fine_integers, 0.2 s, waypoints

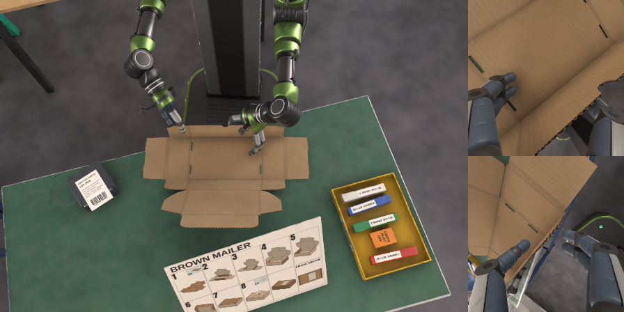R 388 -123 869, 31 28 -91, -65 -64 -42, 50, tips 0 -34 145, 12 33 147, -12 33 147. L 410 93 830, 25 -34 -90, -62 -78 12, 93, tips 0 56 146, 12 -54 147, -12 -54 146. Base. Camera 1007 178 2210, -36 -7 -93, -9 100 -4
38806,-12284,86912,-25280,10628,-2628,4963,0,-3394,14536,1152,3280,14659,-1151,3278,14687,41003,9276,83029,26953,-8979,5190,9253,0,5576,14551,1152,-5416,14668,-1152,-5359,14565,0,0,0

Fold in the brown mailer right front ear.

44160,-10924,83980,-26300,9129,-1617,4972,0,-3400,14531,1152,3289,14652,-1151,3287,14681,40844,9256,82438,26853,-8782,5005,9253,0,5482,14614,1152,-5411,14594,-1151,-5565,14765,49,50,-7
